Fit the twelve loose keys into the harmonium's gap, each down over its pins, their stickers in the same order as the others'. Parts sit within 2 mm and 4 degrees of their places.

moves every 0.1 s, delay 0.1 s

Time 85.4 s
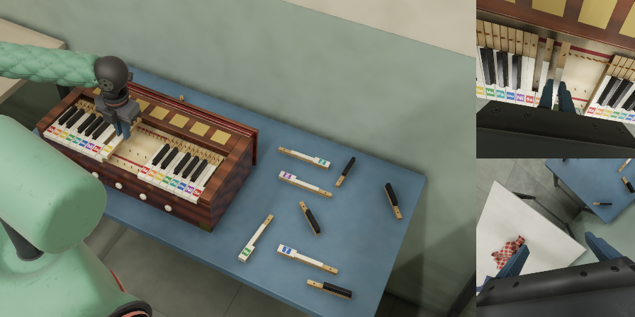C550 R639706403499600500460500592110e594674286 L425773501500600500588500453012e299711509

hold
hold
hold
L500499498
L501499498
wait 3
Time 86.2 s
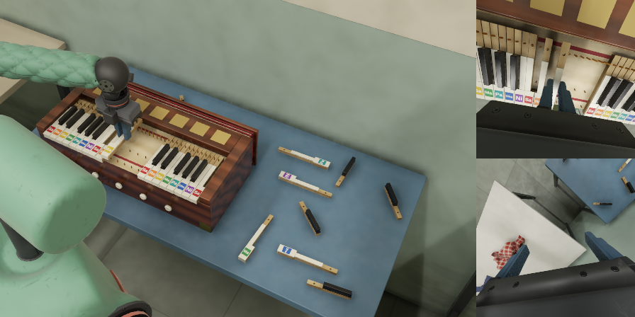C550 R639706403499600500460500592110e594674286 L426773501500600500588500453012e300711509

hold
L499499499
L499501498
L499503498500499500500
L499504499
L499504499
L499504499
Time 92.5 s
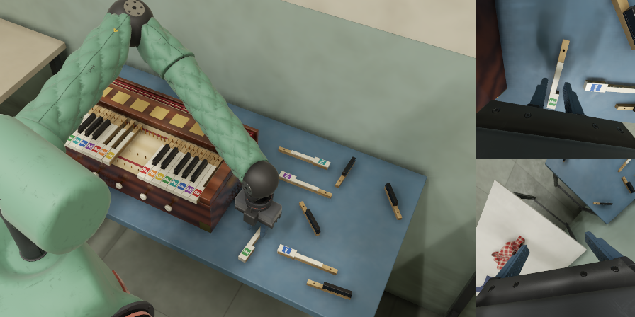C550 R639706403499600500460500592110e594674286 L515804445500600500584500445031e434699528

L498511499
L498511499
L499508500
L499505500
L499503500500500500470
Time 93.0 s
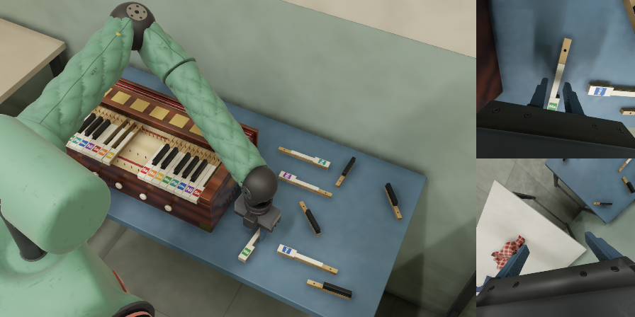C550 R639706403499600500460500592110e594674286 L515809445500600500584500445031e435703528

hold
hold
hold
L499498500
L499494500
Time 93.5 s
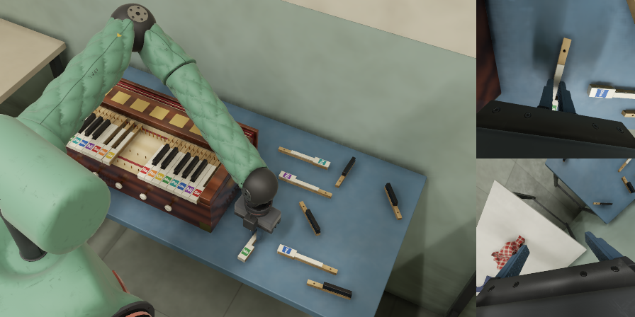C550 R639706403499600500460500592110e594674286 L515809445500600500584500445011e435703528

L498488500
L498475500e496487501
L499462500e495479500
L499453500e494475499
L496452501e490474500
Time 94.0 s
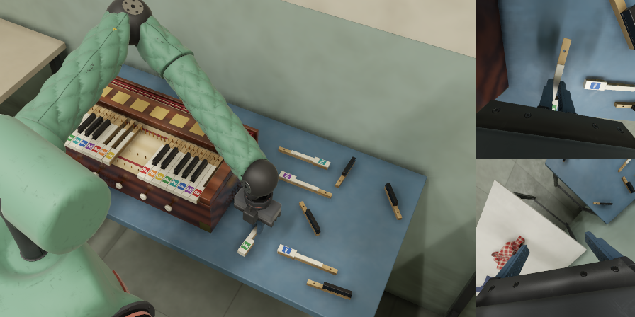C550 R639706403499600500460500592110e594674286 L515797445500600500584500445011e432694528

L488450506e478475504
L478451513e466477507
L464454523499499500500e447480511
L451461529500498500500e434485512
L443474534500498500500e426495511
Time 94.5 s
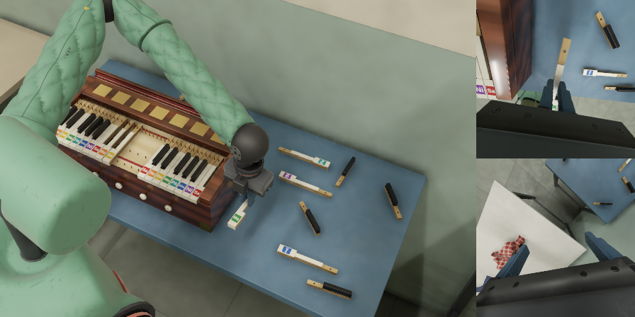C550 R639706403499600500460500592110e594674286 L503773452500600500584500446011e407680532

L441487535500498501500e423503509
L441496536500498501500e422512505
L442499536e420517501
L440500537500498501500e417520495
L440500535e418520489
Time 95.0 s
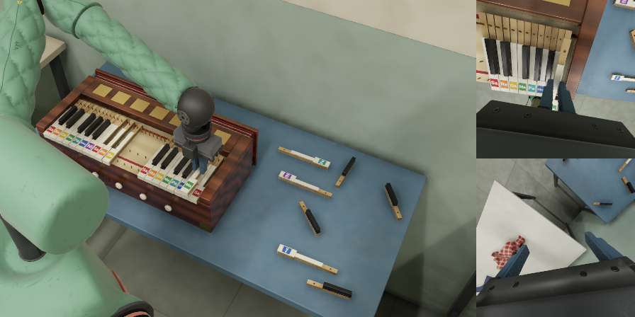C550 R639706403499600500460500592110e594674286 L473767471501600500586499449011e362686534

L440500535500498500500e417523482
L442499535501498500500
L443500535
L444500534500498501500
L453500529
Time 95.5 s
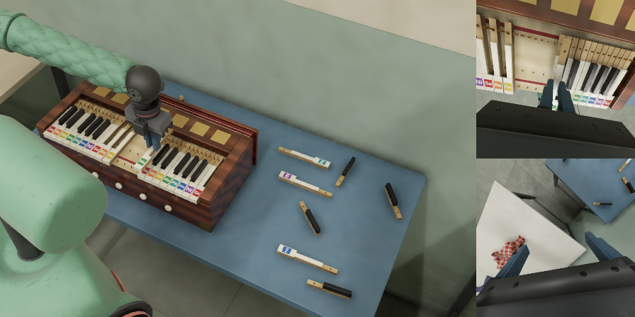C550 R639706403499600500460500592110e594674286 L442767490501600500587499451011e316702519

L463500523
L478500514501499501500
L489500507
L496504502
L499509500
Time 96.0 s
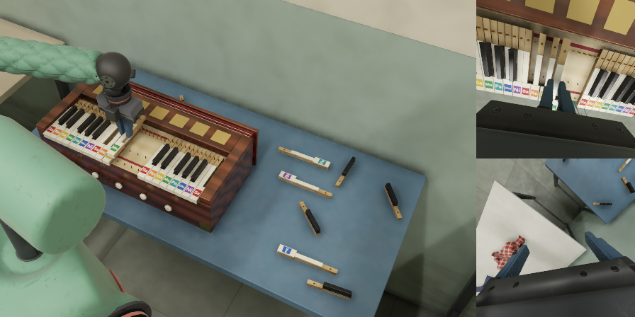C550 R639706403499600500460500592110e594674287 L428768499500600500588500453011e302709511

L499510499
L499507499
L499504499
hold
hold
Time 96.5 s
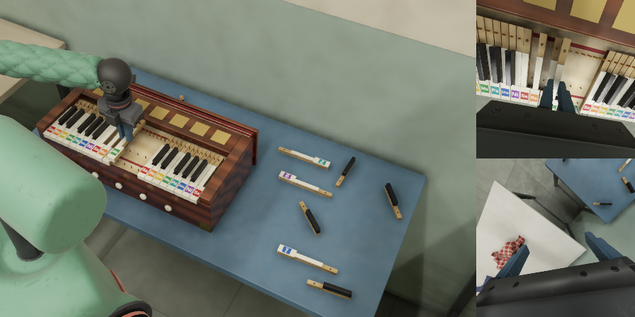C550 R639706403499600500460500592110e594674286 L427773499500600500588500453011e302710511

L500498499
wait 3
L500498498
hold
hold
L500499499
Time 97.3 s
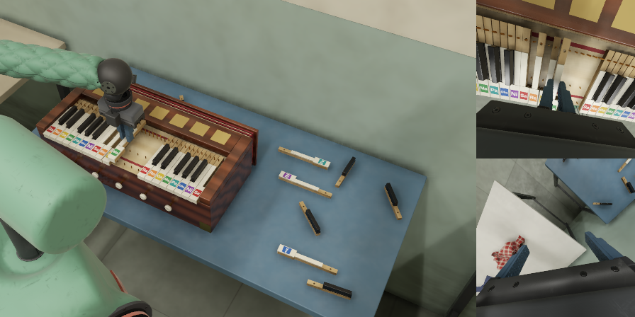C550 R639706403499600500460500592110e594674286 L428772498500600500588500453011e302710511

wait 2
L499500499
L499501499
L499502499
L500503499
L500504499
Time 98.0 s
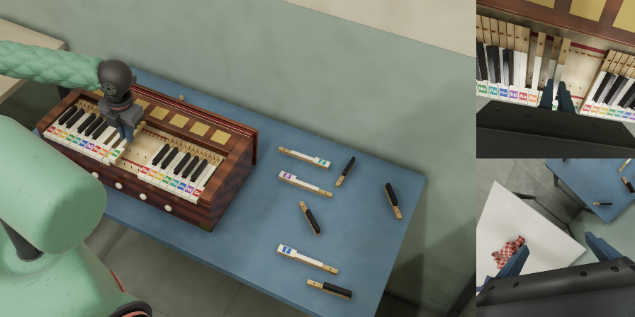C550 R639706403499600500460500592110e594674286 L428773498500600500588500453011e303710511

L499504499
L499504499
L499503499
L499503499
L499502499
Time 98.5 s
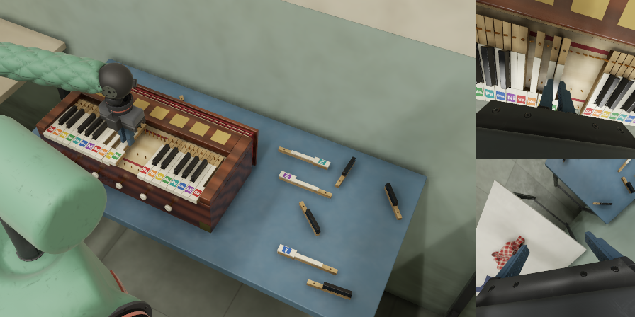C550 R639706403499600500460500592110e594674286 L428776498500600500588500453011e303710511

L499501499
hold
hold
hold
L499498499500500500510
L499498499500500500506
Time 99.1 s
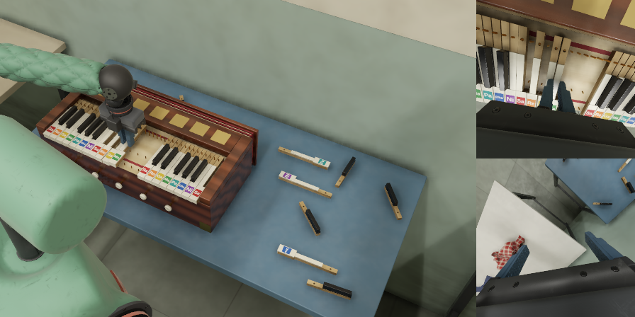C550 R639706403499600500460500592110e594674286 L428777499500600500588500453011e302710511

hold
hold
hold
hold
L500496499
L500491499
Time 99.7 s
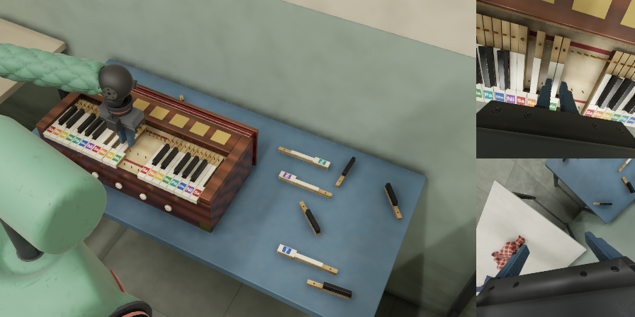C550 R639706403499600500460500592110e594674286 L428777498500600500588500453017e302710511

L500485499
L500481499
L505482500500498500513
L515491502500494500500e522486515
L530497504500488500500e539477525
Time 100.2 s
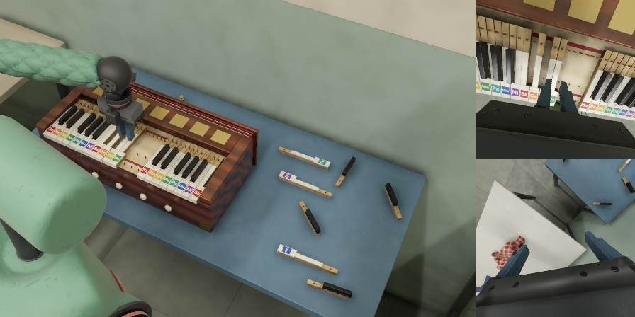C550 R639706403500600500460500592110e594674286 L429769499500600500589500455025e306707513

L547499506500482500500e557469533
L560499508500478500500e571470537
L567498508500476500500e579471534
L571498508500474499500e585472529
L571499509501473499500e582478523
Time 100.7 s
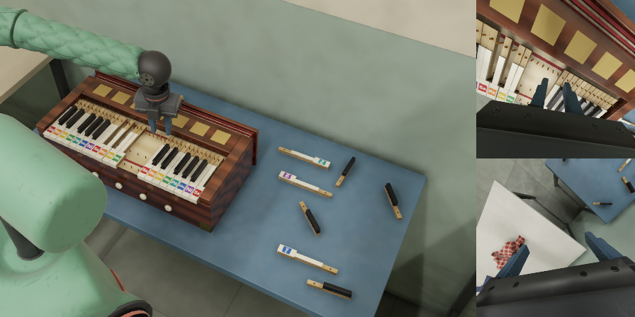C550 R639706403499600500460500592110e594675286 L459770503499600499600501491030e341692530

L571497509501473499500e580483518
L572498509500473499500e581486513
L571499510500473499500e578490508
L569499510500474499500e576493503
L570499510500474499500e574496500
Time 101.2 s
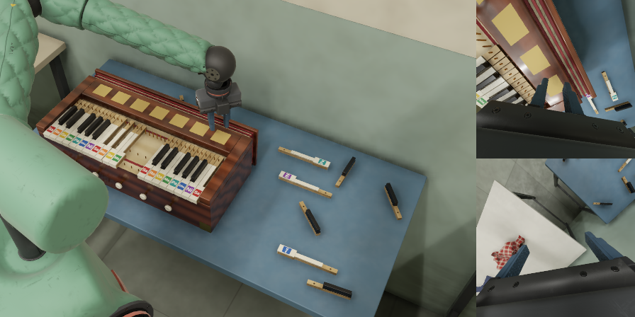C550 R639706403499600500460500592110e594674286 L497769508499600500592501540030e381684535

L571500510501473499500e576499496
L571505510501473499500e576504493
L569515510500474499500e575511490
L564526510500476499500e571518488
L554537509501479499500
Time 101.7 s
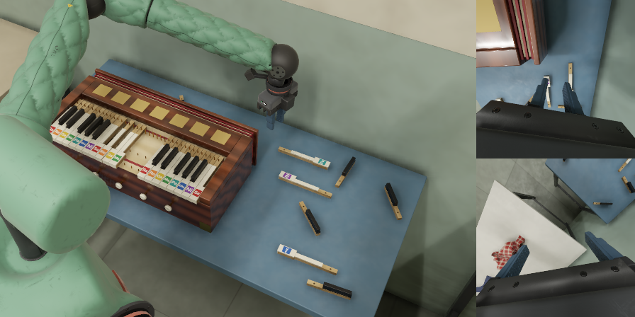C550 R639706403499600500460500592110e594674286 L536774513499600499562501578030e418685531

L540544507501484499500
L522548505500490499500e535533493
L508544503500496499500e524528495
L501535502501499499500
L498526500
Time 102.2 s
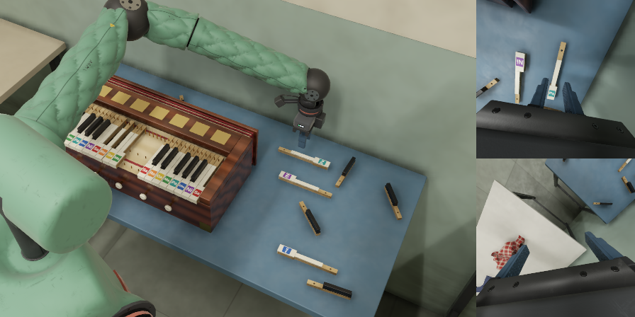C550 R639706403499600500460500592110e594674286 L552798515499600500545501589030e434698528

L498514500
L498506501
hold
hold
hold
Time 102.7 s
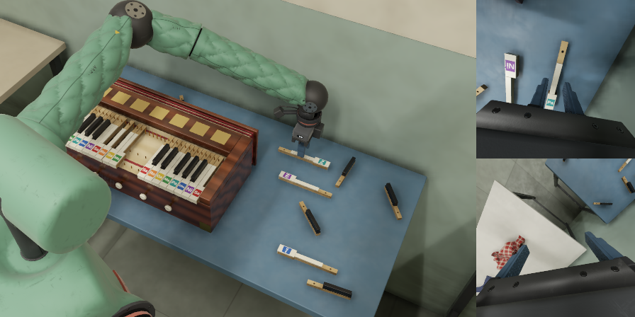C550 R639706403499600500460500592110e594674286 L551804516500600500545500589030e434701528

hold
hold
L498499501
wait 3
L498505500
L498512500
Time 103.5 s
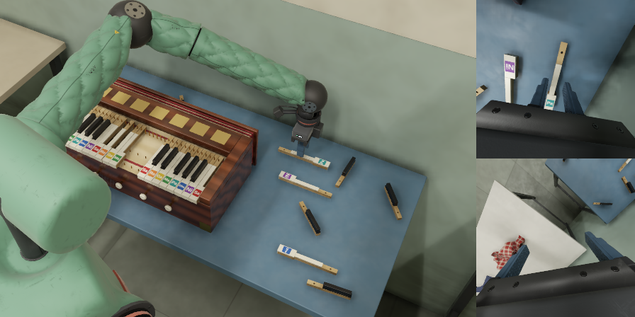C550 R639706403499600500460500592110e594674286 L551805516500600500545500589030e434701528

L498513500
L499509500
L499506500
L499503499500500500470
hold
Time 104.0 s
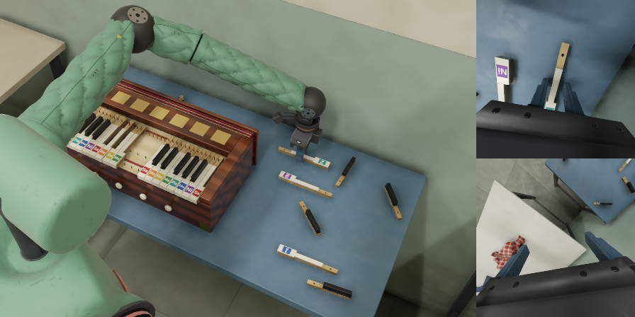C550 R639706403499600500460500592110e594674286 L551810516500600500545500589030e434705528

L498499500
hold
L499499500
hold
L499498500
L499494500e506499497
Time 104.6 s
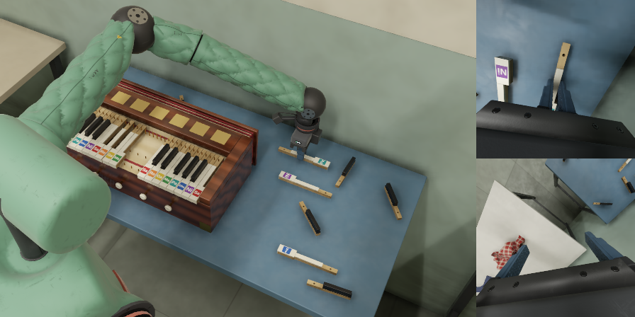C550 R639706403499600500460500592110e594674286 L551810516500600500545500589011e434705528

L499487500
L499472500
L497459500
L492450499500502500500e491480501
L483448497500506500500e487477502
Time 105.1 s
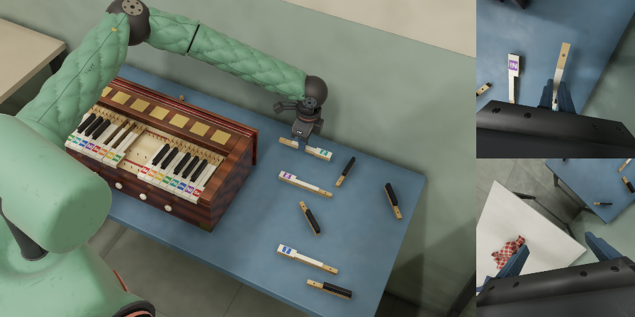C550 R639706403499600500460500592110e594674286 L550795516500600500546500589011e430696529

L468448495500512500500e471476506
L452449493499518500500e457478509
L439456490499523500500e447483510
L432464489500526501500e442489509
L428478489500528501500e438497508
